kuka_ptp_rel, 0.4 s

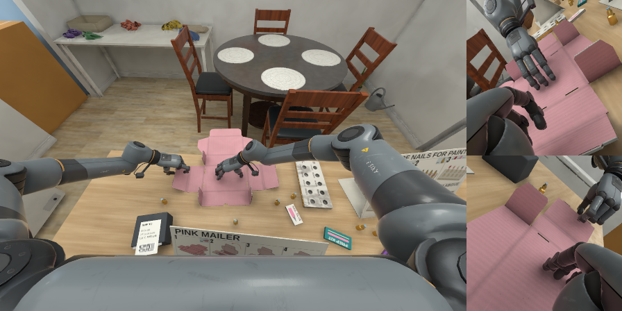R joints 68 31 -116 68 -16 24 78, 495 17 17, 0 2 -100, -3 100 2, 96, tips 17 -10 122, 29 106 123, 6 107 124, -18 107 121. L joints 51 68 -99 76 -15 38 61, 499 263 47, 2 -9 -100, -21 97 -10, 25, tips 17 -17 107, 26 -74 109, 6 -44 75, -13 -40 67. Torso joints 795. Base. Head 0 54. Camera 119 0 720, 58 0 -81, 0 -100 0

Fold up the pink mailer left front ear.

L: PTP_REL {A1 0.05, A2 0.01, A3 -0.01, A4 0.06, A5 -0.04, A6 -0.03, A7 0.08}
L: GRIP(8.7)
L: SET_thumb({thumb_x 0.3, thumb_y -1.0, thumb_z -0.9})
